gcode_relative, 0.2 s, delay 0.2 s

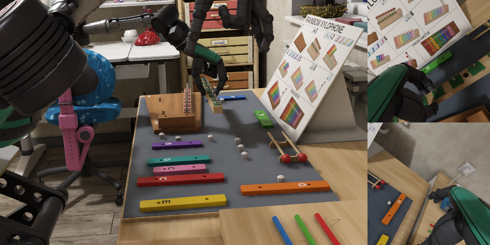R 532 -170 291, 0 0 -100, 100 0 0, 96, tips 15 -12 123, 24 105 124, 6 106 125, -10 40 67, -21 39 60. L 544 319 100, 1 0 -100, -100 -3 -1, 17, tips 15 -31 124, 24 -63 125, 6 -63 125, -10 -43 56, -22 -42 51. Camera 434 -939 403, 3 96 -29, 100 -4 -5

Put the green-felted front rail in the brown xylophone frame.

T2 G91 G1 X-37.3 Y36.9 Z0.0 A0.0 B-0.1 C0.7 S2.3
